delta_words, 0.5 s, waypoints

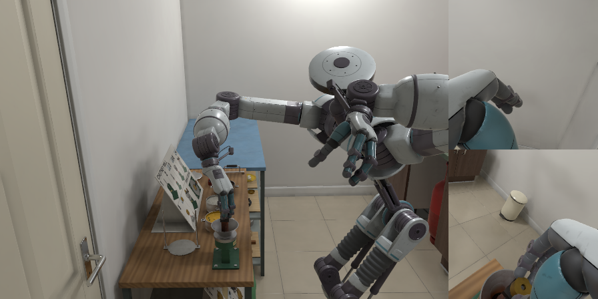R -23 678 1243, 1 100 1, 33 0 -94, 22, tips 22 37 152, 33 79 154, 8 79 154. L 237 342 824, -66 66 -35, -34 15 93, 119, tips 21 14 152, 30 -130 154, 6 -130 154. Base. Camera 1683, -1 33 94, 100 3 0

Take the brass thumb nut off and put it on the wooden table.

R right 1 up 2 near 2 ccw 59 close 15t501519494i498488496m501492496 L right 0 B500500500
